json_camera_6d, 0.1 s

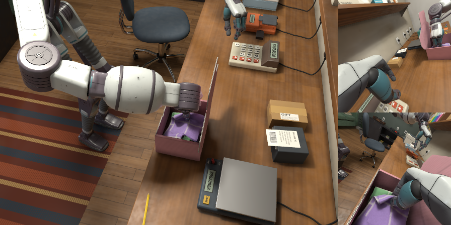R 76 6 1217, -3 64 77, 39 -70 60, 0, tips 20 46 154, 25 64 155, 8 55 81. L 284 -352 1383, 1 82 58, -51 -49 70, 17, tips 21 -32 153, 23 -84 155, 9 -54 93. Base. Camera 1743, 0 -66 -75
{"right": {"position": [0.076, 0.006, 1.217], "rotation": [-0.919, -0.321, 0.230, 0.393, -0.700, 0.596], "gripper": 0.000, "thumb": [0.020, 0.046, 0.154], "index": [0.025, 0.064, 0.155], "middle": [0.008, 0.055, 0.081]}, "left": {"position": [0.284, -0.352, 1.383], "rotation": [-0.859, 0.299, -0.416, -0.512, -0.493, 0.703], "gripper": 0.017, "thumb": [0.021, -0.032, 0.153], "index": [0.023, -0.084, 0.155], "middle": [0.009, -0.054, 0.093]}, "base": [0.000, 0.000, 0.000]}

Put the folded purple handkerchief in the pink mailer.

{"right": {"position": [0.076, 0.003, 1.218], "rotation": [-0.925, -0.312, 0.217, 0.380, -0.749, 0.543], "gripper": 0.000, "thumb": [0.022, 0.046, 0.153], "index": [0.024, 0.071, 0.155], "middle": [0.008, 0.054, 0.092]}, "left": {"position": [0.284, -0.352, 1.383], "rotation": [-0.859, 0.299, -0.416, -0.512, -0.493, 0.703], "gripper": 0.017, "thumb": [0.021, -0.031, 0.153], "index": [0.023, -0.084, 0.155], "middle": [0.009, -0.054, 0.093]}, "base": [0.000, 0.000, 0.000]}
